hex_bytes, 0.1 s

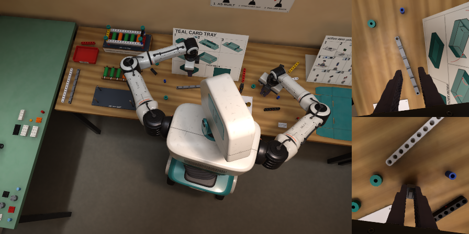R 465 1489 620, 0 100 1, 74 0 -67, 15. L 25 1346 700, 0 100 0, 15 -1 99, 34. Base. Camera 1524, -4 95 30, 100 4 0

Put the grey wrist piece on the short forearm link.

7BC7D96F67E58027CCF27800800800800800800BC8800800800
